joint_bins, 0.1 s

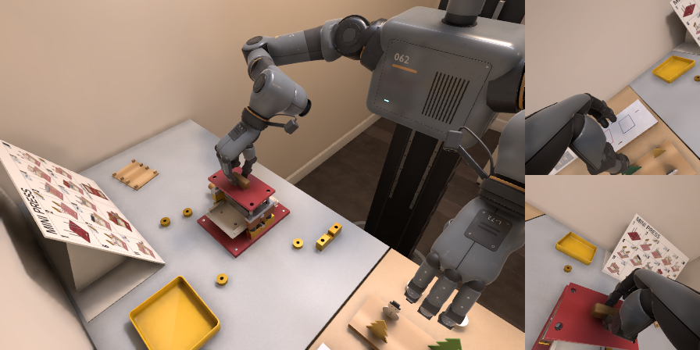R joints 28 71 -35 137 37 -88 79, 513 -230 152, 1 0 -100, 96 -29 1, 2, tips 16 32 123, 24 57 125, 6 44 64, -13 41 58. L joints 75 92 -61 114 -100 66 -134, 536 217 255, 0 -1 -100, -100 0 0, 58, tips 17 -10 124, 27 -84 125, 6 -84 124, -16 -85 121. Torso joints 668. Base. Camera 848 213 666, -50 -53 -68, -71 71 -3

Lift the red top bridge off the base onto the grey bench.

139 128 127 127 136 123 128 0 129 130 127 128 126 126 128 128 128 128 129 127 128 128 128 128 128 128 128 154 128 128 128 128 128 128 128 128 128 128 128 128 128 128 128 128
